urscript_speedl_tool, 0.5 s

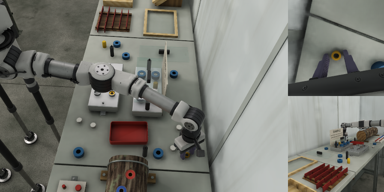R 213 953 462, 7 99 -10, -86 1 -50, 36. Base. Camera 968, 3 78 62, 100 -4 0

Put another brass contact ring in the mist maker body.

speedl(in_tool([0.001, 0.000, -0.009, 0.00, 0.00, 0.00]), a=5)
rq_move(209)
set_base([0.000, 0.000, 0.000])
